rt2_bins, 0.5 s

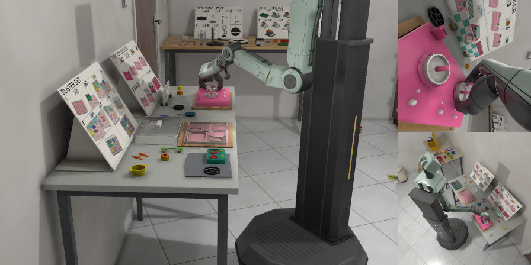R 141 -507 59, -45 -39 -80, 66 -75 0, 33, tips 19 21 149, 19 91 150, 8 54 76, -14 52 67. Base. Camera 1319 1229 601, -50 -79 -35, -84 54 -1

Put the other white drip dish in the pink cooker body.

0 132 121 149 127 130 142 177 128 125 128 128 131 128 128 128 128 128 128 128 128 128 128
